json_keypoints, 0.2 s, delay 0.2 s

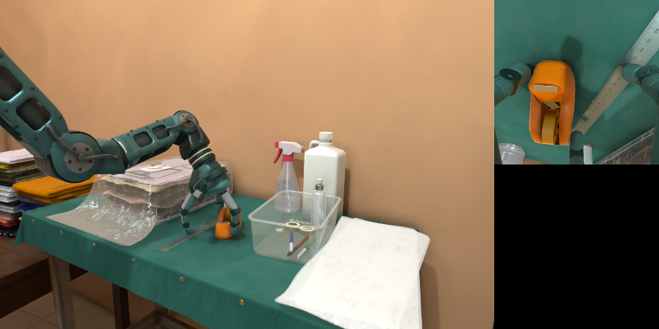R 581 -111 31, 20 4 -98, 9 99 6, 110, tips 0 -63 152, 54 31 153, -55 32 153. Camera -76 -643 351, 81 54 -21, 55 -83 0
{"arm": {"points": [556.5, -115.8, 148.4, 575.3, -175.6, 27.2, 586.5, -46.5, 34.8], "thumb": [0.0, -63.5, 152.2], "index": [54.3, 31.4, 152.8], "middle": [-54.8, 31.6, 152.5]}}

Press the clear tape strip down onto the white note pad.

{"arm": {"points": [554.4, -117.7, 182.5, 572.5, -175.5, 60.1, 588.7, -46.7, 71.0], "thumb": [0.0, -63.7, 152.3], "index": [54.0, 31.4, 152.7], "middle": [-54.2, 31.6, 152.4]}}
